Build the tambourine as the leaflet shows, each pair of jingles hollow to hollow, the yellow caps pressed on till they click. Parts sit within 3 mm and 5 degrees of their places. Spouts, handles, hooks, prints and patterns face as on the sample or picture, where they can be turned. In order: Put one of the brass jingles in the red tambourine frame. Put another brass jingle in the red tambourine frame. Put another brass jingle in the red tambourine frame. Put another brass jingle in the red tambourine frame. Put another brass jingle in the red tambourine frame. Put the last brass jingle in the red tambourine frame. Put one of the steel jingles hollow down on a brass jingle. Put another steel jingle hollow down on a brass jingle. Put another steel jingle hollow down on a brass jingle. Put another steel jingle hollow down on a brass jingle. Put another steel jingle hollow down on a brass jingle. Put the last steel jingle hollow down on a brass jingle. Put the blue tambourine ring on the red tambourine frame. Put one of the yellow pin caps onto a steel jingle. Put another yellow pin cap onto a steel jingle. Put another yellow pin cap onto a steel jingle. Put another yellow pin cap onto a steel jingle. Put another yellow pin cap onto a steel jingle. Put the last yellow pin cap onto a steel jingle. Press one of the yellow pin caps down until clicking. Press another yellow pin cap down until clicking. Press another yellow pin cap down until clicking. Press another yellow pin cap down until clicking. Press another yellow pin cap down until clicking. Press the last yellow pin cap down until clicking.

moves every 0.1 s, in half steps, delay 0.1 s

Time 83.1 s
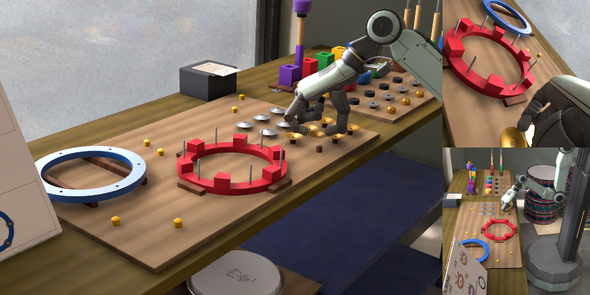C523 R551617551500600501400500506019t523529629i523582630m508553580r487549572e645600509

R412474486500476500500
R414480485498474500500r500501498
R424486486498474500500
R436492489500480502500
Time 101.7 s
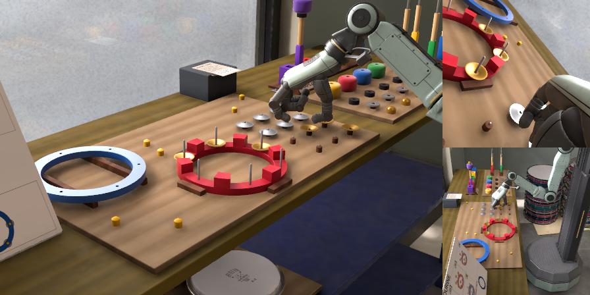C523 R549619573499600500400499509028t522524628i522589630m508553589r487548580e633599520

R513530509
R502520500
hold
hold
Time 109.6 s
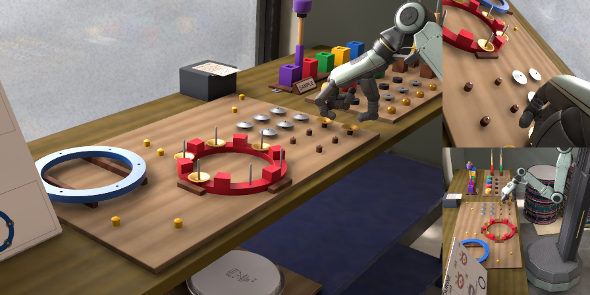C523 R574619575499600500401499515028t522524629i522589630m508552589r487548580e644600508

R502522502
hold
R500500500
hold
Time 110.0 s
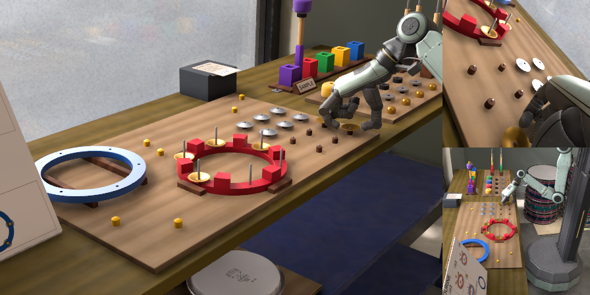C523 R576625577500600500401500515028t522524629i522589630m508552589r487548580e644600507

Rt500502500i500498500
Rt500505500i501495500
Rt500505500
Rt500504500i501495500
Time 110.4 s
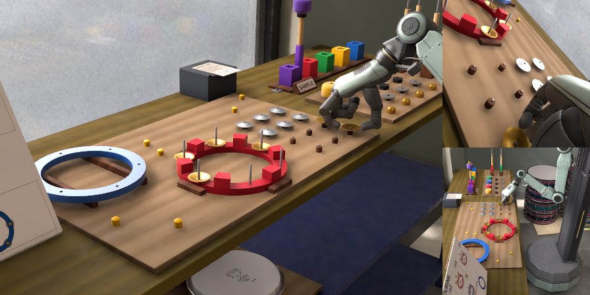C523 R576625577500600500401500515025t522526629i522587630m508552589r487548580e644600507

Rt500499500i499500500
Rt500500499i500498499m500500499r500500499
Rt500502499i500497499m500500496r500500496
hold
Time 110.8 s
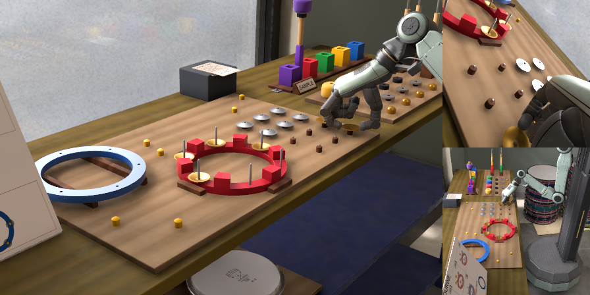C523 R576624577500600500401500515022t522527629i522584630m508552589r487548579e644600507

Rt501504499i501496499m500500496r500500496
R500494500m500500496r500500497
R500486500m500500496r500500497
R498474498m500500496r500501497
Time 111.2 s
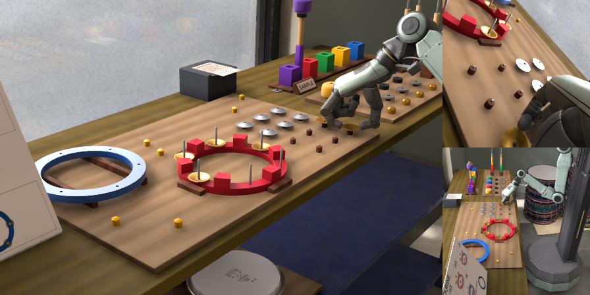C523 R576624577500600500401500515020t522529628i523582630m508553584r487548574e644600507

R491462491500502500500i500497500m500500497r500501497
R470464465500506500500t500503499m500501498
R449474437500510500500i500496499r500501498
R442484428500512500500
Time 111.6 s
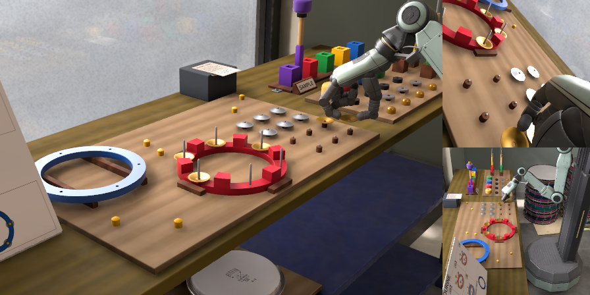C523 R573617573500600500402500518019t523530628i523582631m508553579r487549571e644600508

R444490434500514500500
R447494438498516500500
R447494438498514502500
R447494436500512502500
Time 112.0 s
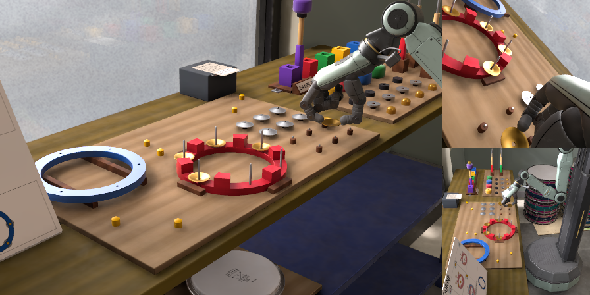C523 R560614558501600500404501528019t523530628i523582631m508553579r487550570e648599507

R449494435500512502500
R447494436498512502500
R444494434498512502500
R442494432500512500500
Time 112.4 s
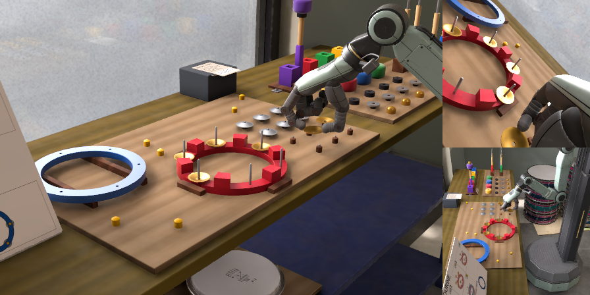C523 R549613544500600500407500538019t523530628i523582631m508553579r487550570e647600509

R440492428500514500500
R435492423498516502500
R435492421498516502500
R437492424500516500500
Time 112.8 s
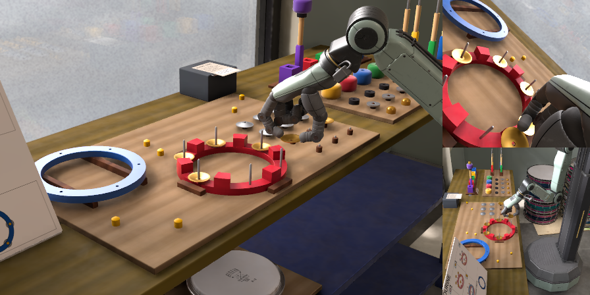C523 R535612528500600501412500548019t523530628i523582631m508553579r487550570e637600512

R440494428500516500500
R444496434498516500500
R451500443498512500500
R463506456
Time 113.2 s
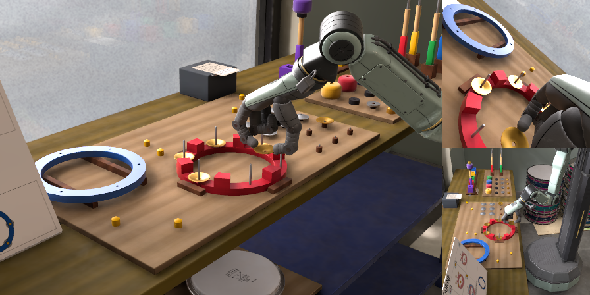C523 R521610512500600501419500559019t523530628i523582631m508553579r487550570e621598508

R475510471
R488506485
hold
hold
